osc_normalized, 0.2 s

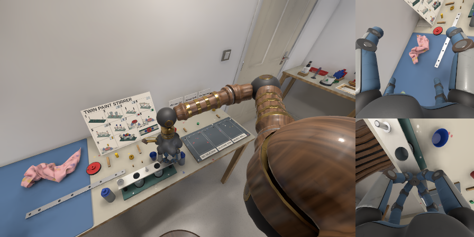R 473 -192 117, -3 1 -100, 35 -94 -2, 22, tips 0 -21 178, 21 0 178, 0 21 178, -21 0 178. L 556 536 310, 66 -53 -54, -56 -82 12, 195, tips 0 110 179, 110 0 179, 0 -110 179, -110 0 179. Base. Camera 107 -39 770, 64 -35 -68, -48 -88 0

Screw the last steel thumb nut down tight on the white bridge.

[-0.001, -0.003, 0.000, -0.004, 0.001, -0.017, 0.93, 0.000, 0.000, 0.000, 0.000, 0.000, 0.000, 0.000, 0.000, 0.000, 0.000, 0.000, 0.000, 0.000, 0.000, 0.000, 0.000, 0.000, 0.000, -1.00, 0.000, 0.000, 0.000, 0.000, 0.000, 0.000, 0.000, 0.000, 0.000, 0.000, 0.000, 0.000, 0.000, 0.000, 0.000]
